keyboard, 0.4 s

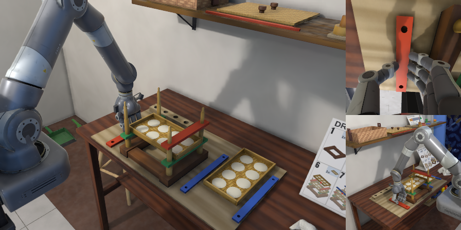R -193 743 1081, 0 100 0, 74 0 -67, 22, tips 0 -24 176, 30 22 178, 0 22 178, -30 22 178. Camera 786, 1 52 85, 100 -2 0

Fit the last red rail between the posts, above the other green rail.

> d1 f1 x8 thumb 0 5 0 index 0 -4 0 middle 0 -5 0 ring 0 -6 0
